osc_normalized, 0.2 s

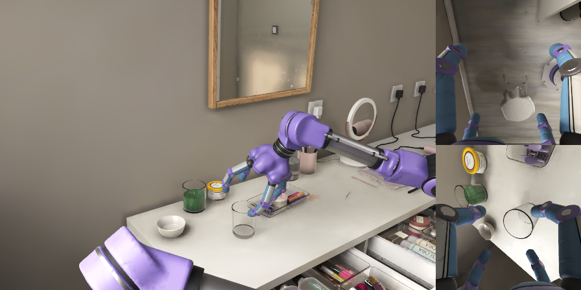R 652 -476 141, 50 -18 -85, -28 89 -35, 120, tips 0 -70 179, 70 0 179, 0 70 179, -70 0 179. L 736 258 136, 0 0 -100, 0 -100 0, 195, tips 0 110 179, 110 0 179, 0 -110 179, -110 0 179. Camera 589 607 692, 13 -93 -35, -99 -15 2

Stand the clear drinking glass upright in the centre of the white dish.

[0.008, -0.005, -0.072, 0.000, 0.000, 0.000, -0.24, 0.000, 0.000, 0.000, 0.000, 0.000, 0.000, 0.000, 0.000, 0.000, 0.000, 0.000, 0.000, 0.000, 0.000, 0.000, 0.000, 0.000, 0.000, -1.00, 0.000, 0.000, 0.000, 0.000, 0.000, 0.000, 0.000, 0.000, 0.000, 0.000, 0.000, 0.000]
